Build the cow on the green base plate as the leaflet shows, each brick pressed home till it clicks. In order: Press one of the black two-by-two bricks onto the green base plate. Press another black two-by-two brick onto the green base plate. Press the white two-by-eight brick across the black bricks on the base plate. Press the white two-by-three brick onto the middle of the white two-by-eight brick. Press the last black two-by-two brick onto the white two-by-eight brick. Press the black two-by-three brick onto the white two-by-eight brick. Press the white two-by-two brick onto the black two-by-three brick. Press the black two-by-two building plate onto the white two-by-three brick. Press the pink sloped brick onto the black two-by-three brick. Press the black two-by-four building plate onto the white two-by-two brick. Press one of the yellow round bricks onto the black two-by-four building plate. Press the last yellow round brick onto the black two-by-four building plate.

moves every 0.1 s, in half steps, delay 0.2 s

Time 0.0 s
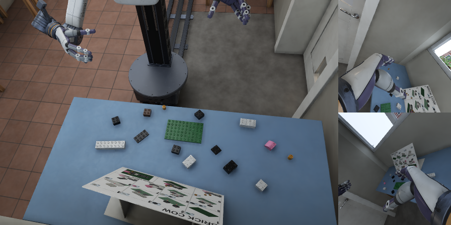C560 R411667427598519502502503400096t515488623i521606624m504606625r487607622l472604602e354722504 L536642419489531406401488508096t515512623i521394624m504394625r487393622l472396602e579641514

hold
B504500495
B514500482
B527500464
B539501449
B546503440
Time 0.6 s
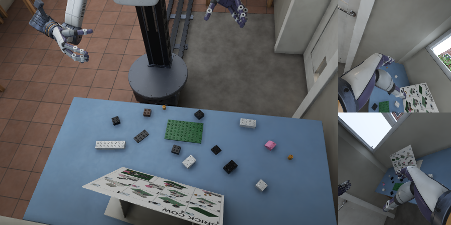C560 R406667426598520499498503400096t515488623i521606624m504606625r487607622l472604602e352722503 L531641413485531406401488512096t515512623i521394624m504394625r487393622l472396602e578641508

B550505436
B548507437
B541508444
B531508457
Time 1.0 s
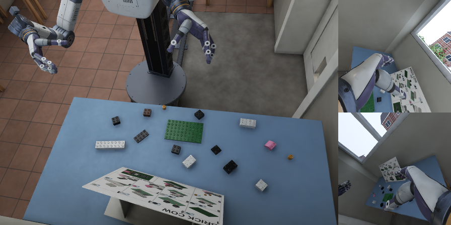C560 R379668414596519481480503402096t515488623i521606624m504606625r487607622l472604602e341722501 L499642378468532411405488529096t515512623i521394624m504394625r487393622l472396602e564641467

B519506473
hold
hold
hold
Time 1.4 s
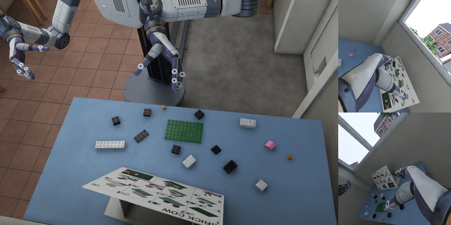C560 R363668409593519470469503405096t515488623i521606624m504606625r487607622l472604602e335722501 L478642359458532415409488540096t515512623i521394624m504394625r487393622l472396602e551641436

hold
hold
hold
hold
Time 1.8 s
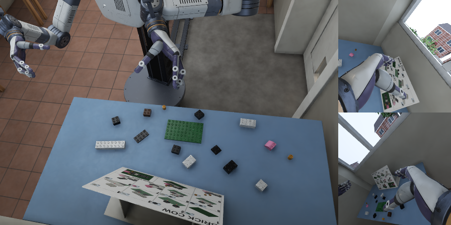C560 R364667410593519470469503405096t515488623i521606624m504606625r487607622l472604602e335722501 L479642361458531415409488540096t515512623i521394624m504394625r487393622l472396602e551641437

hold
hold
Li499500500m500508500r500502501
Li497500500m500530494r500525500l501510505
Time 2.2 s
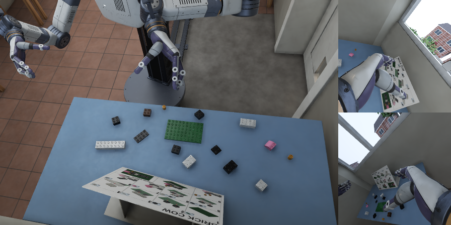C560 R364667410593519470469503405096t515488623i521606624m504606625r487607622l472604602e335722501 L479642361458531415409488540096t515512623i521394624m504394625r487393622l472396602e551641436

Li495500500m501553474r501555484l504540505
Li495500500m502550454r502559458l507562483
Lm502529458r502537446l506551456
Lr501512463l503523457
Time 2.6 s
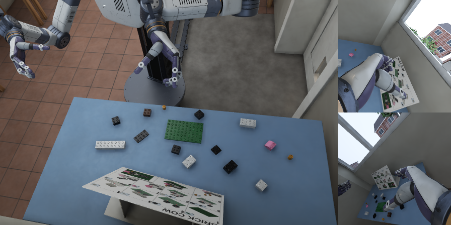C560 R364667410593519470469503405096t515488623i521606624m504606625r487607622l472604602e335722501 L479642361458531415409488540080t515512623i517395624m505439609r488437614l474424610e551641436

Lr501501485l500502474
Lm500500498r500499497l500500494
Lm500500499r500500498l501500498
Lr500500499l501500498
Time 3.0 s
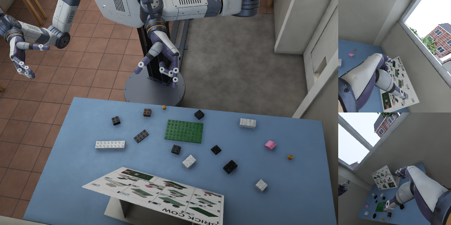C560 R364667410593519470469503405096t515488623i521606624m504606625r487607622l472604602e335722501 L479642361458531415409488540072t515512623i515395624m506456575r490460567l478461562e551641436

L496504499503502501500
L491512499506504504500
L485520499509508510500
L477530499513512515500
L468538500517516520500e503510501
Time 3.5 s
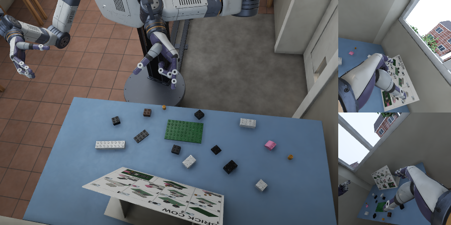C560 R364667410593519470469503405096t515488623i521606624m504606625r487607622l472604602e335722501 L478644360456533416410485541072t515512623i515395624m506456575r490460566l479461560e551641436

L459542503523518524500
L452544509526520529500
L444548514528522535500e503522497
L437546518532524542500e506524498
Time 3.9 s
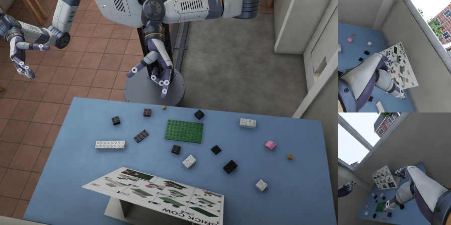C560 R364667410593519470469503405096t515488623i521606624m504606625r487607622l472604602e335722501 L470652361441536427420465548072t515512623i515395624m506456575r490460566l479461560e552643436

L432540524537524549500e506526498
L428530532539524557500e504524501
L424518537542522564500
L424502537545518569500
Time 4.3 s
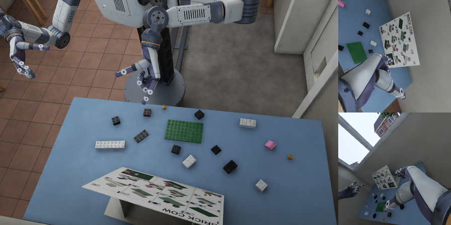C560 R364667410593520470469503405096t515488623i521606624m504606625r487607622l472604602e335722501 L457660366423530444441435548072t515512623i515395624m506456575r490460566l479461560e552647435

L429488535549516574500
L436468529551512580500
L449452518553506586500
L463438503556500589500
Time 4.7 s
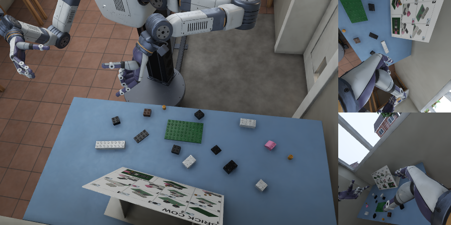C560 R364668410593519470469503405096t515488623i521606624m504606625r487607622l472604602e335722501 L439659375407497462495402521072t515512623i515395624m506456575r490460566l479461560e552653435

Re498500501 L481432485560494590500e499534496
L501432464563488591500e494538494
L521438447565482590500e494542494
L539456426568476587500e494540494
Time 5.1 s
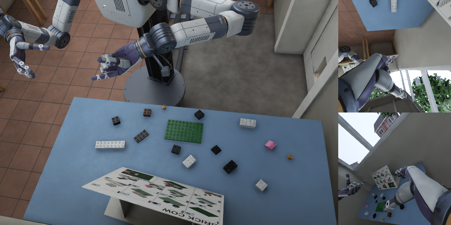C560 R364668410593519470469503405096t515488623i521606624m504606625r487607622l472604602e335722501 L433644374424459450556419481072t515512623i515395624m506456575r490460566l479461560e552658434

L556476413569470585500e497538497
L568502405571466582500e492536494
L578534401573462577500e495536497
L581558407573462571500e492536496
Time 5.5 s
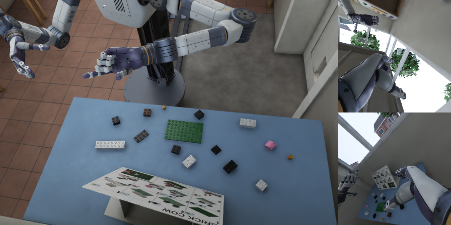C560 R364667410593520470469503405096t515488623i521606624m504606625r487607622l472604602e334722501 L444636356466458416594483471072t515512623i515395624m506456575r490460566l479461560e551666433

L581586417575460564500e490532495
L577608431575458558500e490530495
L568622451575458549500e490526495
L558634471573460544500
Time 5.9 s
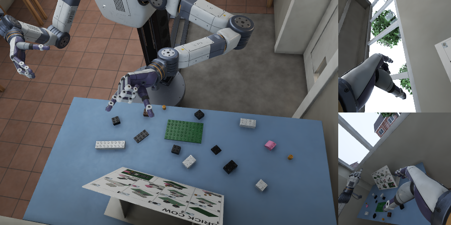C560 R364668410593519470469503405096t515488623i521606624m504606625r487607622l472604602e335722501 L462652337505503400592540506072t515512623i515395624m506456575r490460566l479461560e550673432

L549636490571462538500
L544636507569462530500
L542624518564464522500
L536614526557466515500e487526494
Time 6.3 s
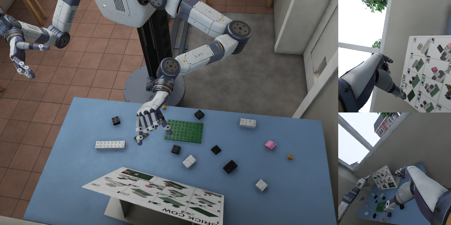C560 R364668410593519470469503405096t515488623i521606624m504606625r487607622l472604602e335722501 L475683332522557421569549554072t515512623i515395624m506456575r490460566l479461560e548678432

L530602534552470513500e489528497
L523588539547474510500e491524499
L519572538540480506500e493514498
L512560538535484504500e493516498
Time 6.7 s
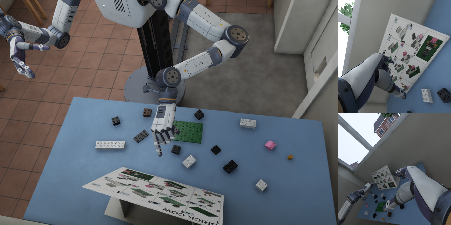C560 R364667410593519470469503405096t515488623i521606624m504606625r487607622l472604602e335722501 L482707340528586457548527584072t515512623i515395624m506456575r490460566l479461560e546683431

L509548533530486503500
L506534525522490503500
L504522518515494501500
L503510510508496499500
